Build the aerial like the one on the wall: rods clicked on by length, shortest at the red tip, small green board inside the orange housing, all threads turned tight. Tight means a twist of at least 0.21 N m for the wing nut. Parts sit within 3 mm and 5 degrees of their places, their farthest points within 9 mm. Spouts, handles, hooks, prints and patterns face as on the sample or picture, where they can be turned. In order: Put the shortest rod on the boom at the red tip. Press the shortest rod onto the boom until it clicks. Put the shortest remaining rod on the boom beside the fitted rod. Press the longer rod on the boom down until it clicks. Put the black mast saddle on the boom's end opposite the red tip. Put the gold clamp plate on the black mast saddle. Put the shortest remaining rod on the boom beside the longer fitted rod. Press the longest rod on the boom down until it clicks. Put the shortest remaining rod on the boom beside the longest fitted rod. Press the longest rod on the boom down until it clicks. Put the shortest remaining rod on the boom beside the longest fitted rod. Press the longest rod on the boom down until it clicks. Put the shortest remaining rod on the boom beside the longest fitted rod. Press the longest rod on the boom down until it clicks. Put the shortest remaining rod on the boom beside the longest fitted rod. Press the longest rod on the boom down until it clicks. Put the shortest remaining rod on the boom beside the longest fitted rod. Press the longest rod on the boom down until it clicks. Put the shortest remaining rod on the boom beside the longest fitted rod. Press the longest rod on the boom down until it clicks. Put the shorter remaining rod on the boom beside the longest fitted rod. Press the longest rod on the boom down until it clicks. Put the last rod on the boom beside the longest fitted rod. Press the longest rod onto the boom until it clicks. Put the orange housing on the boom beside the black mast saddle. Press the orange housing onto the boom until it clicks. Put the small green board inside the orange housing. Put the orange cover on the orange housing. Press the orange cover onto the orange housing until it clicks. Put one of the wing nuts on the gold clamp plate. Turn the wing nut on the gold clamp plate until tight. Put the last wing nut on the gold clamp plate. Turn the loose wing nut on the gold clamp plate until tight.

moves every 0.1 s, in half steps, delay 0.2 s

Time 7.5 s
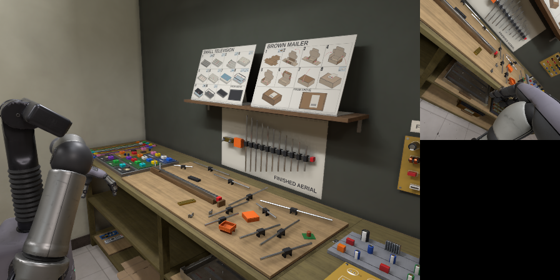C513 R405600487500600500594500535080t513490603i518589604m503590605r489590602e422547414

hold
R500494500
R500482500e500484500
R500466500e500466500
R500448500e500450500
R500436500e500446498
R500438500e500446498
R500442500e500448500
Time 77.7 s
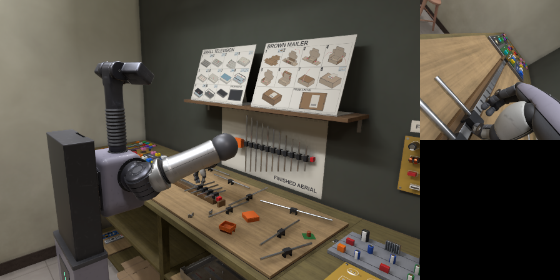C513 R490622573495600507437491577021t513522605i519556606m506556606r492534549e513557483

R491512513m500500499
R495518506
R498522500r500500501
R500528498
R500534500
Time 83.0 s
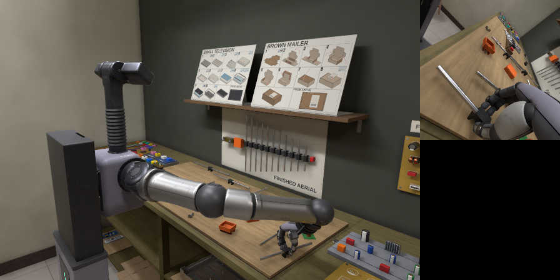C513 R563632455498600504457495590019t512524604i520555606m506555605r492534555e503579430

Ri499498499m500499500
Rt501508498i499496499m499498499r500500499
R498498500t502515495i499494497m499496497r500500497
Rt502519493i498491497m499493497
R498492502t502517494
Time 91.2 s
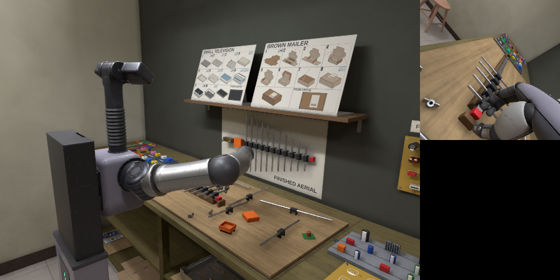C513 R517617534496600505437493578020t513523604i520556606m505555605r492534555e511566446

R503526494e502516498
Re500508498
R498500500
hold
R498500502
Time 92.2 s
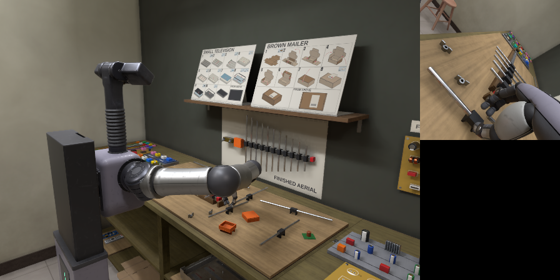C513 R522629527497600504437495577020t513523604i520556606m505555605r492534555e511571443

hold
hold
hold
Rt500504500i500494500m500495500
Ri500493500
Rt500504500i500493499m500495500
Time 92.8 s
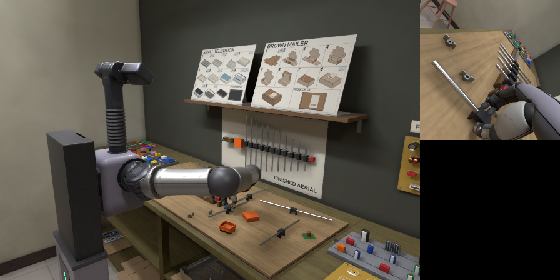C513 R521632527497600504437495577020t513523604i520556606m505555605r492534555e511572444

Rt500499500i500494499m500494499
Rt501506498i499496498m500497498
Rt501514496i498494498m500496498r500500498
R498494502t502520493i498493497m500495497
R495466506t502518494r500500497
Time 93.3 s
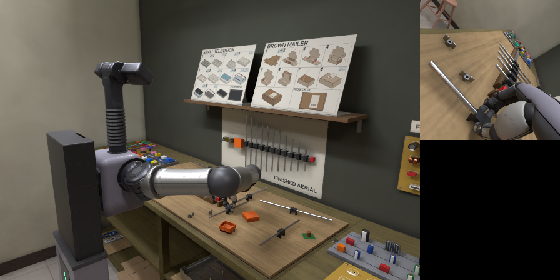C513 R521632527497600504437495577012t513524604i520549605m505549605r492534555e511572444

R487434515i499491497m499493497
R466414545r500500498
R441416579500500498500r500500498
R420440607
R409466622r500500498
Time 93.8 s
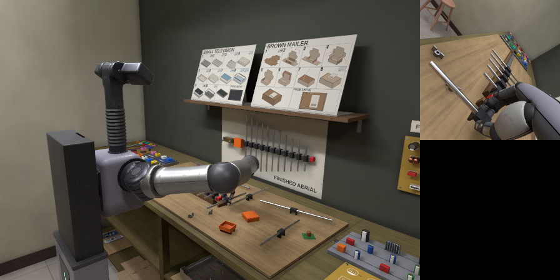C513 R518622531497600504437495577011t512526604i521550605m505550605r492534551e511569444

R404486628502500500500e514458608
R402496630e509466619
R402500630r500501498
R400500629502500500500
R402500630
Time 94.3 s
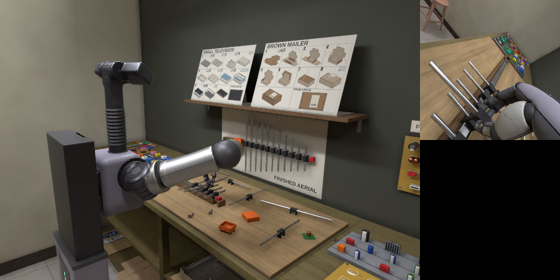C513 R499615557498600504436496577011t512526604i521549606m505550605r492534549e514558465

R404502626
R424516602r500501499
R445530571
R472528538502500498500
hold
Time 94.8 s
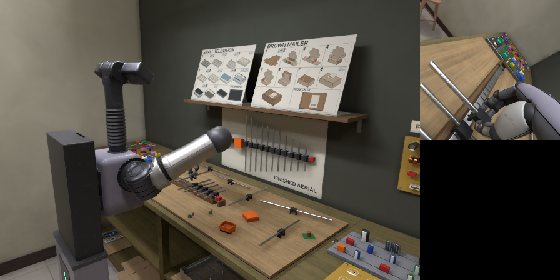C513 R480617583498600504436496577011t512526604i521549606m505550605r492535547e509553493

R496504504
R498500500502500500500
hold
hold
R498502502500504500500
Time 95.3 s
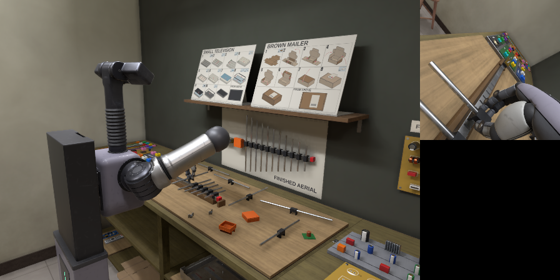C513 R478620586498600505436495577011t512526604i521549606m505550605r492536547e507554499

R496508502500506500500
R496518502500506500500
R496526500
R498528500
R498524500
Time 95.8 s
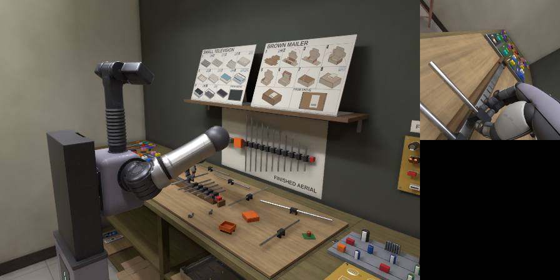C513 R478622586498600505438495579011t512526604i521549606m505550605r492536547e507554499

R498514500
hold
hold
hold
hold
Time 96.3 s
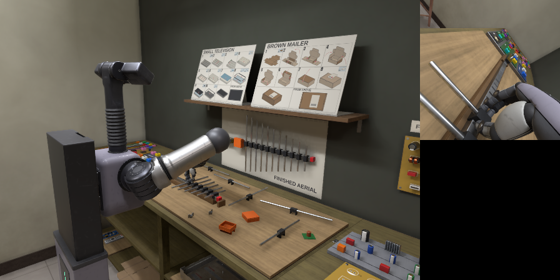C513 R477626586498600505439495579011t512526604i521549605m505550605r492536547e508555500

R498502500
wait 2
Rt502509498i499495499m500496499
R498500500t501500500i500499500m500499500
R498498500t500498500i500501500m500501500
R498496498t500498500i500503500m500503500
R500486498502500502500t500498500i500503500m500503500
R500474500504500504500t500498500
R498472502505500507500t500499500i500504500m500502500r500499503
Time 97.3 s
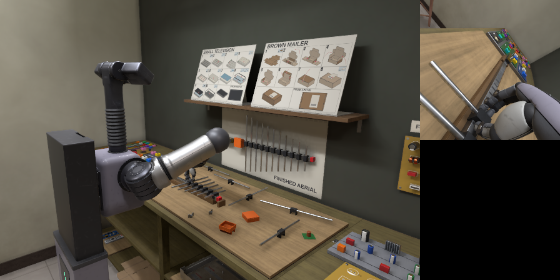C513 R477626586498600505439495579015t512524604i521551606m505552606r492536547e508555500

R495478506507500507500i499503499r500499504
R493488513505500507500r500500505
R488496523506500505500r500499505
R488504521r500499504
R491510515502500502500r500499503
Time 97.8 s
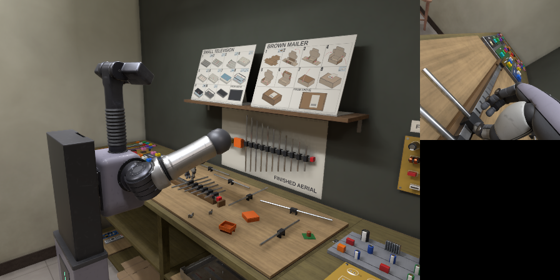C513 R477621587494599509439489578020t512523604i520555605m505555606r492535550e509556498

R495518506
R500522500
R500530498
R500536498
R498536500
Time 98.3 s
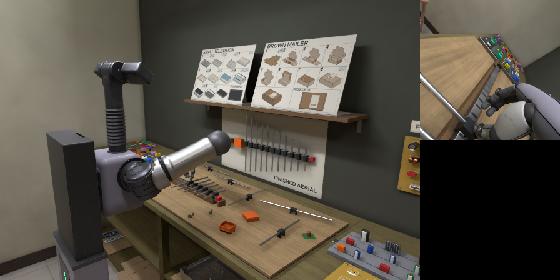C513 R476622590492599511439487578019t512523604i520556605m505555606r492534555e509558500

Rt501497502
Rt501496503
Rt501495503
Rt501494503
R496528504t501493503
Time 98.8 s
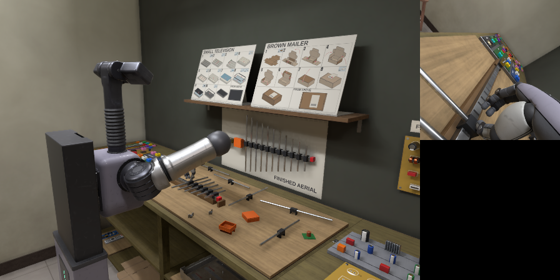C513 R476623589493599511439487579016t512526603i520556605m505555606r492534555e509558500

R496498504e505506494
R502466496t502492502
R529448467
R561440427500498500500t501498500
R584460393t499502499
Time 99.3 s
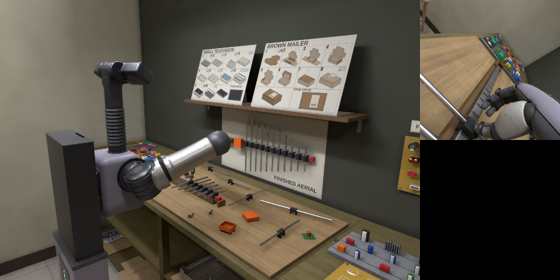C513 R476622590493599509439488578020t513522606i520556605m505555606r492534555e509558500

R595482380498496498500t499504499
R600496377t499503499
R602500377496496498500
R602500375
R600500375496496498500e498540389
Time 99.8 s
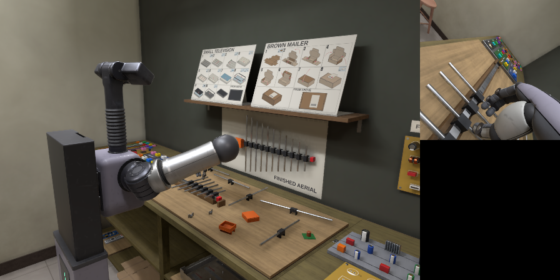C513 R493614569493599509438488577020t513522605i520556605m505555606r492534555e514558477

R600500375
R602500377496496498500
R602500377496496498500
R602500377496496498500
R602500377496496498500
